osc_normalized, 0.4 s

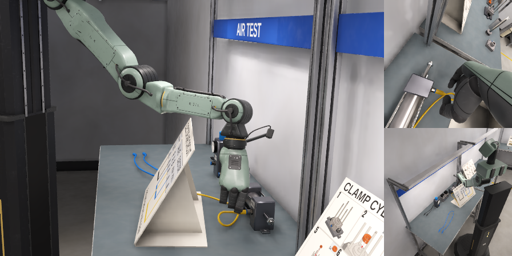R 731 -104 80, -17 39 -90, 27 -86 -43, 12, tips 22 34 129, 23 78 131, 8 52 89, -13 48 79. Base. Camera 1084 -1322 565, -37 91 -21, 92 38 3

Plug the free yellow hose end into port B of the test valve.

[-0.161, 0.202, 0.073, -0.032, 0.009, 0.289, 0.78, 0.000, 0.000, 0.000, 0.000, 0.000, 0.000, 0.000, 0.000, 0.000, 0.000, 0.000, 0.000, 0.000, 0.000, 0.000]
